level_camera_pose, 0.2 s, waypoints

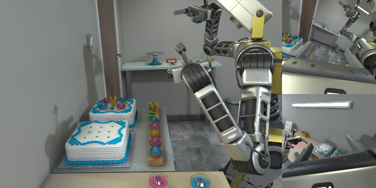R 206 -16 1121, -84 9 -53, -54 -27 80, 110. L 155 166 790, 7 7 100, 98 -19 -5, 110. Base. Camera 1344, -2 31 95, 100 5 0
R552496530416509447446473580110 L539541447507507600598481495110 B500500500

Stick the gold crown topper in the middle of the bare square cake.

L538543452506509599598481495070
